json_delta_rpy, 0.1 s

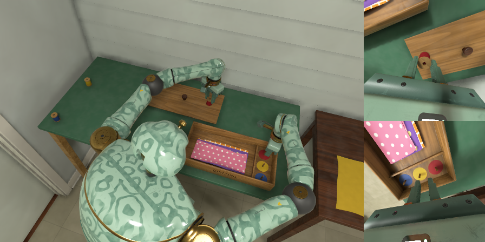R 640 -192 112, 0 0 -100, 96 27 0, 20. L 677 189 131, 0 0 -100, 9 100 0, 32. Base. Camera -21 -264 1035, 44 40 -80, 70 -71 3

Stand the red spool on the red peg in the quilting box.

{"left": {"grip": 0.00}, "base": {"forward": 0.0, "left": -28.2, "turn_left": -1.9}}
